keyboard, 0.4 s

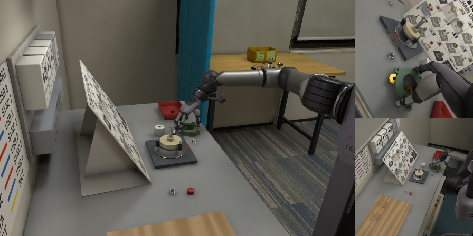R 61 526 1013, 0 100 0, -87 0 -50, 76, tips 13 -6 104, 20 84 106, 5 81 105, -8 33 55. Base. Camera 546, 2 43 90, 100 -4 0

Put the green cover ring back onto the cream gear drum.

> x19 thumb 0 9 0 index 0 -7 1 middle 0 -8 -1 ring 0 0 -3
